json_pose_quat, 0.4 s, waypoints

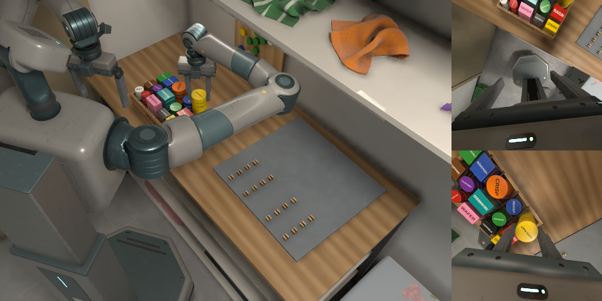R 542 -200 166, 0 0 -100, 18 -98 0, 56. L 284 11 339, 0 0 -100, 0 -100 0, 128. Base. Camera -443 -582 1177, 60 17 -79, 28 -96 0
{"right": {"position": [0.542, -0.200, 0.166], "rotation": [0.001, -0.996, -0.091, 0.001], "gripper": 0.056}, "left": {"position": [0.284, 0.011, 0.339], "rotation": [0.001, -1.000, 0.000, 0.001], "gripper": 0.128}, "base": [0.000, 0.000, 0.000]}

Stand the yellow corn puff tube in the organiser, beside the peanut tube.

{"right": {"position": [0.541, -0.200, 0.109], "rotation": [0.001, -0.996, -0.091, 0.000], "gripper": 0.054}}
